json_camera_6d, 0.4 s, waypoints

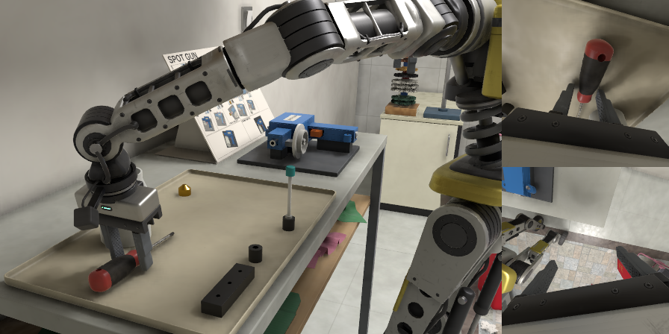R 435 -287 1428, -1 95 31, -4 -31 95, 110. L -181 137 762, 7 87 49, -92 -14 38, 41. Base. Camera 391, 1 -95 -31
{"right": {"position": [0.435, -0.287, 1.428], "rotation": [-0.999, 0.005, -0.039, -0.039, -0.313, 0.949], "gripper": 0.110}, "left": {"position": [-0.181, 0.137, 0.762], "rotation": [-0.393, 0.480, -0.784, -0.916, -0.137, 0.376], "gripper": 0.041}, "base": [0.000, 0.000, 0.000]}

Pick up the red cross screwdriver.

{"right": {"position": [0.435, -0.287, 1.428], "rotation": [-0.999, 0.005, -0.039, -0.039, -0.313, 0.949], "gripper": 0.110}, "left": {"position": [-0.181, 0.126, 0.758], "rotation": [-0.399, 0.475, -0.784, -0.913, -0.129, 0.387], "gripper": 0.021}, "base": [0.000, 0.000, 0.000]}
